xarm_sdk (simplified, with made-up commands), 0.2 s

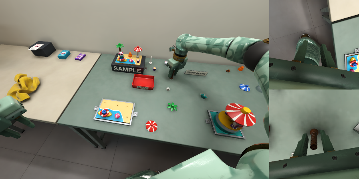R 579 -433 31, 1 1 -100, 16 -99 -1, 32. L 426 285 132, -1 0 -100, 53 -85 0, 33. Base. Head -20 50. Camera 178 -26 496, 60 -22 -77, -34 -94 0
right.set_servo_cartesian([578.9, -432.8, 31.1, -179.3, -0.6, 9.2])
right.set_gripper_position(246)
left.set_servo_cartesian([426.4, 285.4, 132.2, -179.9, 0.6, 31.9])
left.set_gripper_position(256)
base.move(0.0, 0.0, 0.0)
head.move(-20.0, 50.1)

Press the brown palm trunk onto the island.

right.set_servo_cartesian([579.4, -432.8, 24.5, -179.4, -0.7, 9.2])
left.set_servo_cartesian([426.5, 285.7, 131.9, -179.9, 0.6, 31.9])
base.move(-0.1, 0.1, 0.0)
